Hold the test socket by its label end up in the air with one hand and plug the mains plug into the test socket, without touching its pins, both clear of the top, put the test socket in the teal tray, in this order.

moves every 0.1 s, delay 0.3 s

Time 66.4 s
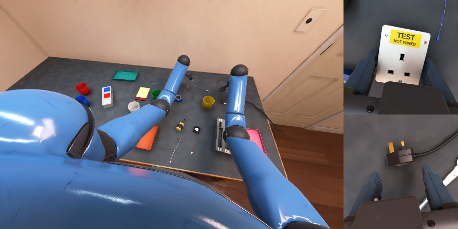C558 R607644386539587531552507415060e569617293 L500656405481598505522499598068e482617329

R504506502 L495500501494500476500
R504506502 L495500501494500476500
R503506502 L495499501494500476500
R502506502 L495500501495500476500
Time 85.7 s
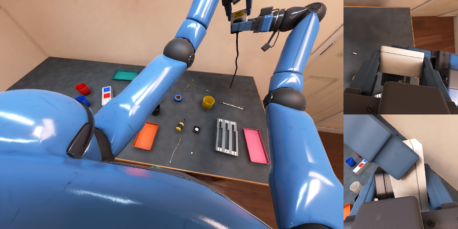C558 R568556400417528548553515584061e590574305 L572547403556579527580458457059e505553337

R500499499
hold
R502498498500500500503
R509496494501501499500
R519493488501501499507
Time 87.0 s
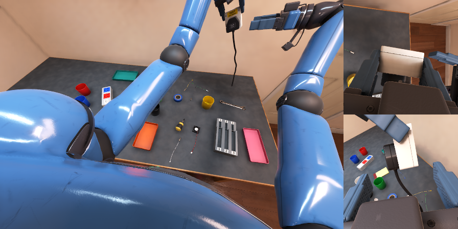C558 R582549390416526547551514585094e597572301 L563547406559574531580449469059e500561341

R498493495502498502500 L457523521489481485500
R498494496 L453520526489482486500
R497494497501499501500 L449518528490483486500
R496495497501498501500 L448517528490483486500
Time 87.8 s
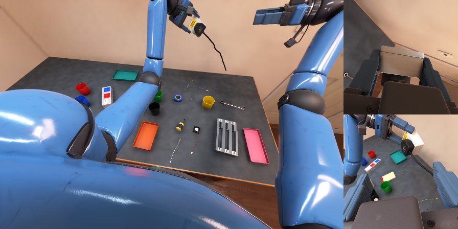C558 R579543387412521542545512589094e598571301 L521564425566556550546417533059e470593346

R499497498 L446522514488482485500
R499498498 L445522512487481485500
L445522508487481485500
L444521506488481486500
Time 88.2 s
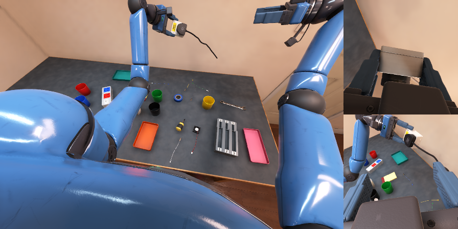C558 R579542386412521542545511589094e598571301 L497573434563552558515419556059e456601344

R501500500 L442520503488481486500
L442517501488481486500
R501501500500501500500 L445514498488480486500
R501502501499502499500 L448512496488480486500
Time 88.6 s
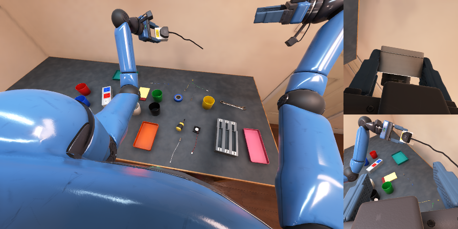C558 R579542386412521542545511589094e598572301 L476581437558550564484430569059e447606341

R502504502 L450514495489480487500
R503504502499501499500 L451519495489479487500
R503505502499502499500 L451526496489478487500
R503505503499502499500 L452532497490479488500
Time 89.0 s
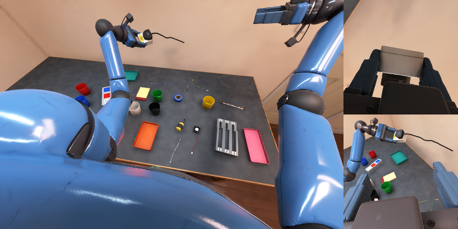C558 R579543386412521543546511588094e598572301 L451588437548551571449450570059e437611337

R503506504498502499500 L454539498491479489500
R503507504498502499500 L456543500492478490500
R503507504498502498500 L458545502493479490500
R504507504498502498500 L460547503494480491500
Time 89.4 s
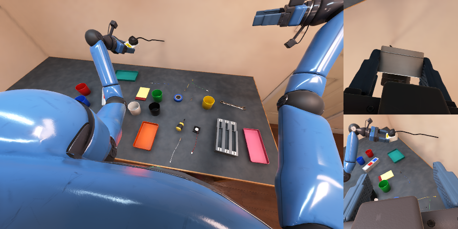C558 R581545388414523545548512587094e598572301 L427602435533556576418477553059e429618329

R504507503499502499500 L462549504495481493500
R503506503499502499500 L466546504496484495500
R503505503499502499500 L474537503497488496500
R502503502 L482524502498492497500
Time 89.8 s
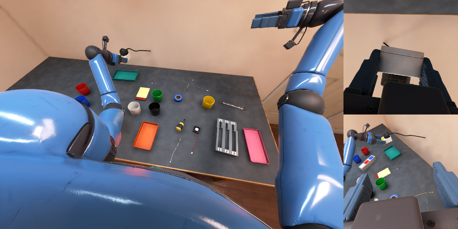C558 R582549390416527547551514585094e598572301 L409623436517561578404494526059e427623324

L491510501499496499500
L498501500
hold
hold
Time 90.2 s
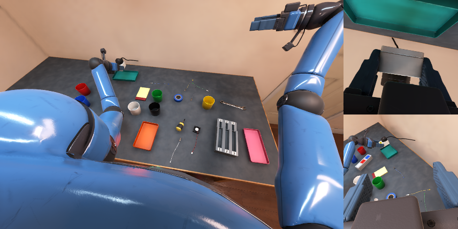C558 R583551391417528548553514584094e598572301 L398638437509564577401501510059e426623323

hold
hold
R499499499
L501498499
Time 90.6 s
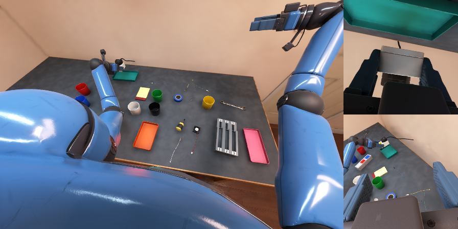C558 R583551391417528548553514584094e598572301 L398638437508564577400501510059e426624323

hold
hold
L500499500
R500499499
L499506500501500500500
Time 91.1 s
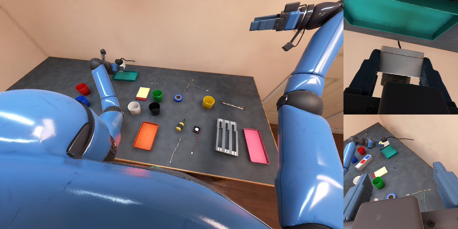C558 R583551391417528548553514584094e598573301 L399638437508564577400501510059e426624323

L497517501
L497526502
L498530501
L499527500
L500521499
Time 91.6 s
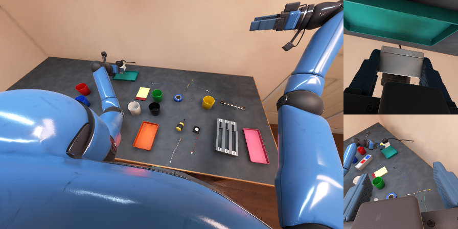C558 R583551391417528548553514584094e598573301 L398643438508563577401501510059e426624323

L500513499
L500508499
L500504500
hold
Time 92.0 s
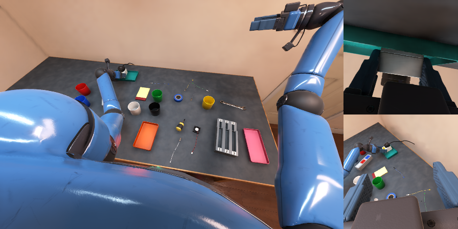C558 R583551391417528548553514584094e598573301 L397654438508563577400501510059e427626321

hold
R500500500 L500501500500500500513
hold
hold
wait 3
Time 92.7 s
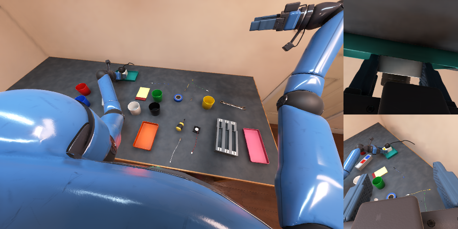C558 R583551391417528548553514584094e598573301 L397655438508563577400500510059e427626321

hold
L500494497
L499487493500500500506
L498478486
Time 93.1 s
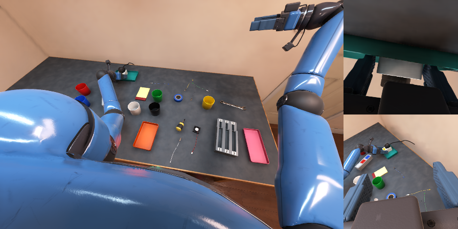C558 R583551391417528548553514584094e598573301 L397655438508563577400500510072e427626321

L498469480500500500516
L497461475
L497456471499500499522
L497461474
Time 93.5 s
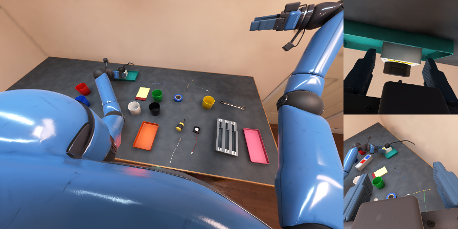C558 R583551391417528548553514584094e598573301 L397648434508563577400500510072e427628319

L497471480500500500500
L498484489
L500494496
hold
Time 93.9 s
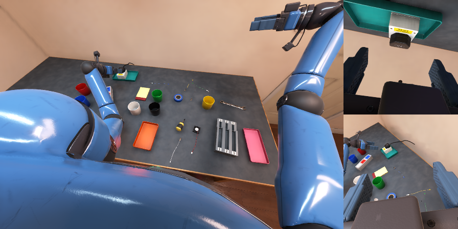C558 R583551391417528548553514584094e598573301 L396630422508563577400501509094e425631315

hold
hold
hold
hold
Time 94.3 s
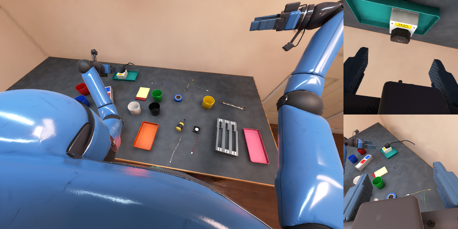C558 R583551391417528548553514584094e598573301 L396629421508563577400501510094e425631315

hold
hold
hold
hold
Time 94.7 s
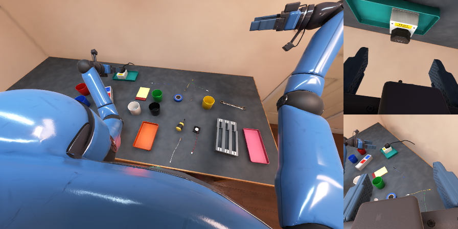C558 R583551391417528548553514584094e598573301 L396629421508563577400501510094e425631315

hold
hold
hold
hold
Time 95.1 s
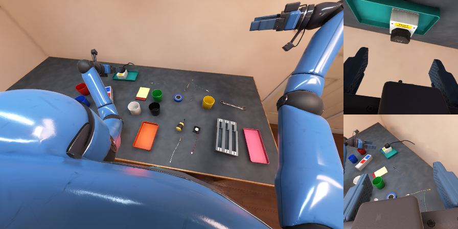C558 R583551391417528548553514584094e598573301 L396629421508563577400501510094e425631315

done
